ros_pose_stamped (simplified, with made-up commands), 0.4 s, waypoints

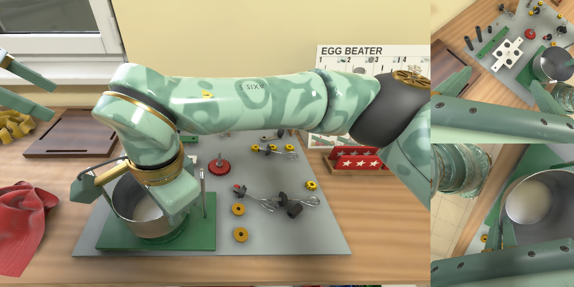R 369 75 958, -1 0 -100, 72 70 0, 5. L 534 320 1088, 29 -53 -80, -87 -49 0, 110. Base. Head 0 42. Camera 194 1 1280, 74 0 -67, 0 -100 0
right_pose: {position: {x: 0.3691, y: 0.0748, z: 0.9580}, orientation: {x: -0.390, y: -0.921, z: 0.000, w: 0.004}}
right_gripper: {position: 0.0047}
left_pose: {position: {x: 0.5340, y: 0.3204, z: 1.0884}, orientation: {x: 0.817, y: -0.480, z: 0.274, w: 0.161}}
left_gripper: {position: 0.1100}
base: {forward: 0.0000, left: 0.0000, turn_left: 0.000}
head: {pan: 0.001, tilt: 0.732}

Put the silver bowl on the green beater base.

right_pose: {position: {x: 0.3694, y: 0.0737, z: 0.9524}, orientation: {x: -0.389, y: -0.921, z: -0.010, w: 0.005}}
right_gripper: {position: 0.0000}
left_pose: {position: {x: 0.5337, y: 0.3203, z: 1.0887}, orientation: {x: 0.817, y: -0.480, z: 0.274, w: 0.161}}
base: {forward: 0.0000, left: 0.0001, turn_left: 0.000}
